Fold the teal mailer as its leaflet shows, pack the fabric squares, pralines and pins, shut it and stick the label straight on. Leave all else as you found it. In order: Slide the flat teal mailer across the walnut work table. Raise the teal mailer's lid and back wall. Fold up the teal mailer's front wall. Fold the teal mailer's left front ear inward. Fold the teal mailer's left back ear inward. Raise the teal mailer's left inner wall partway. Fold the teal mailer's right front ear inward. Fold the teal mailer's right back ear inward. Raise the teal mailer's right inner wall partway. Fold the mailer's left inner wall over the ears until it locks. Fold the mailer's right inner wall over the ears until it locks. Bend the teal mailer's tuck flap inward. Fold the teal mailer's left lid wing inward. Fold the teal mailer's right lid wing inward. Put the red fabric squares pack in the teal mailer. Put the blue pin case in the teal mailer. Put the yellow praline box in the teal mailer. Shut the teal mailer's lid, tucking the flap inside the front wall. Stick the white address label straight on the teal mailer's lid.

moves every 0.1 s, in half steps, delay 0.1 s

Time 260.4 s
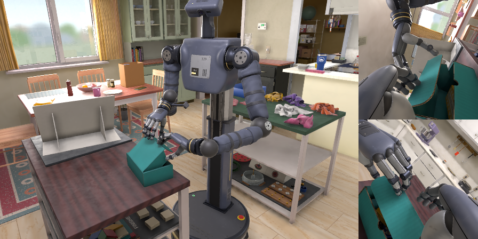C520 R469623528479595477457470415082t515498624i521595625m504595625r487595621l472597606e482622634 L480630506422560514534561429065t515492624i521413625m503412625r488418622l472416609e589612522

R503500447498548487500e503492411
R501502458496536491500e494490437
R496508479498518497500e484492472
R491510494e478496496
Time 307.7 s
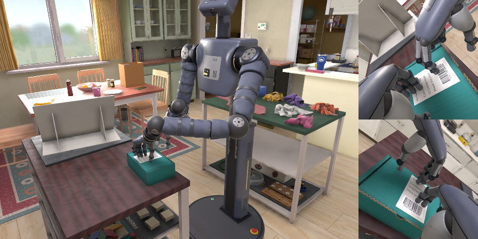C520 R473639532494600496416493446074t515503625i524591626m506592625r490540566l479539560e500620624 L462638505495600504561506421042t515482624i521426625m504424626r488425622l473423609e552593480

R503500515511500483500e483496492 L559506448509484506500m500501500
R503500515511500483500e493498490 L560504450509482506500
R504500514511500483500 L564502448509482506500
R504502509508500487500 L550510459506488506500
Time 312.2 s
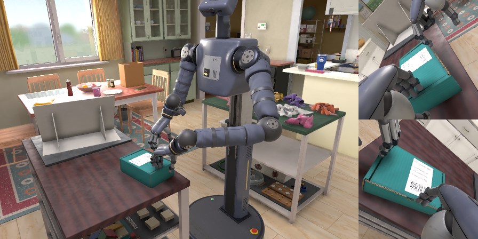C520 R475635536510599506419512443075t515502624i522590626m506592625r490540566l479539560e491618621 L482639488486598512573518434037t515481624i521426626m504433625r488425622l473423609e581594474

R470462571502474499500i501502500 L551462444m500493501
R466468576500474500500e457480577 L554468440
R465470574500474500500 L551470437
R464470572500472500500 L549472436
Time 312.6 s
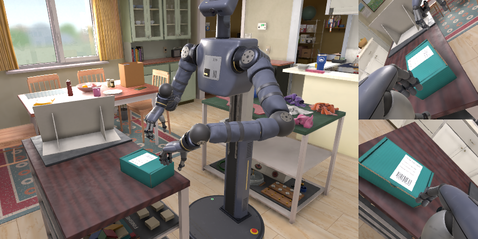C520 R468627552508599508431512429076t515502624i523592626m506592625r490540566l479539560e483614634 L493630475487598511573518434040t515481624i521426626m504427625r488425622l473423609e590587469

R473476554500478500500 L540478452
R489490527 L519490478
hold
R499502498
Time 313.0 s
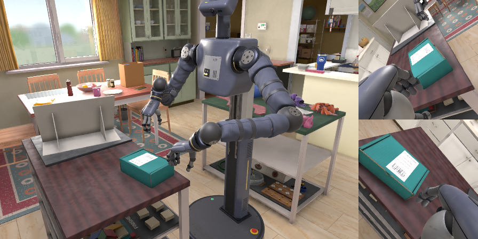C520 R464623561507599509440512421076t515502624i523592626m506592625r490540566l479539560e478610647 L499626467487598511573518434040t515481624i521426626m504426625r488425622l473423609e596582467

hold
R496506483t500508500i500493500m500492500
R492512455498502501500t500511500i500490500m500488500
R485518435496504505500t500511500i500490500m500488500
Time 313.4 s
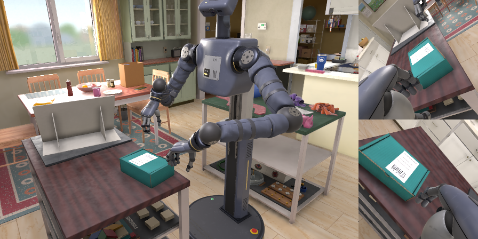C520 R463624558507599509440512421069t515505625i523588626m506588625r490540566l479539560e477610646 L499626467487598511573517434040t515481624i521426626m504426625r488425622l473423609e595582467

R484520429496504505500t500510500i500490500m500488500
R484520429495504503500t500510500i500489500m500488500
R485520431495504503500t500509500i500489500m500495500
R486518432495504503500t500504500i500494500m500495500
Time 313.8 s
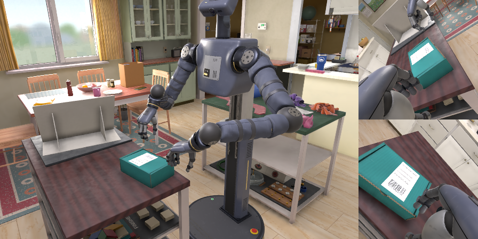C520 R459628543505600506437508423041t515518625i523575626m506573626r490540566l479539560e477612633 L499626467487598511573517434040t515481624i521426626m504426625r488425622l473423609e595583467

R485518431495504503500t500503500i500497500
R484520429493504504500t500501499i500498499m500498499
R485520431494504506500t501507499i500496499m500496499r500501499l500500499e486486454
R485518431496504505500t500502500i501500500m500499500r500501500l501500500e477480455
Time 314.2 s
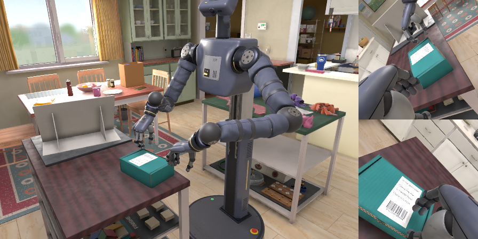C520 R456633527503600503435504424033t515522624i523569625m506570625r490540566l479539560e478612621 L499626467487598511573517434040t515481624i521426626m504426625r488425622l473423609e595583467

R485518431495504503500e490484449
R489514447495504503500i500502500m500502500
R496506476m500501500
hold
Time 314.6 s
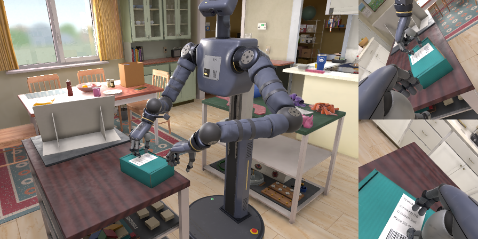C520 R453636514500600501433500426031t515524624i524570625m506570625r490541566l479539560e475608610 L499627467487598511573517434040t515481624i521426626m504426625r488425622l473423609e595582467

R499500503
hold
R498510501
R500528500
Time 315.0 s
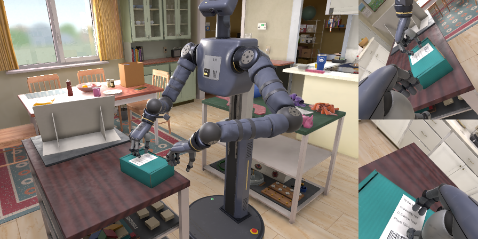C520 R453636514500600500433500426031t515524624i523570625m506570625r490541566l479539560e476608610 L499626467487598511573517434040t515481624i521426626m504426625r488425622l473423609e595582467

R501534502
R501524502
R498514501
R499518503
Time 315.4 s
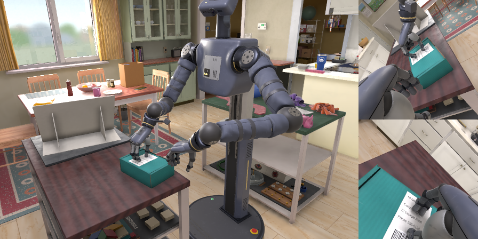C520 R453641514499600499433499426031t515524624i523569625m506569625r490541566l479539560e477609611 L499626467487598511573517434040t515481624i521426626m504426625r488425622l473423609e595582467

R499520503
Ri501502501m500502501
hold
R499520503503500498500
hold
R502512503t500501500i501503502m500503502
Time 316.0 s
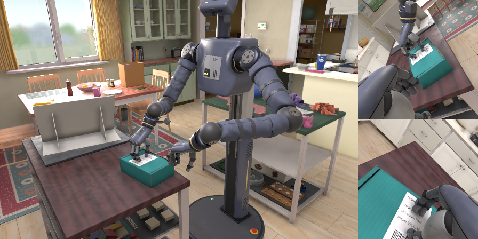C520 R453641514499600498433498426030t515523624i524568625m506568625r490541566l479539560e477609611 L499626467487598511573517434040t515481624i521426626m504426625r488425622l473423609e595583467

R503500505
R511494512 L499500498
R521496524i500502500
R525500527i500499499m500500499
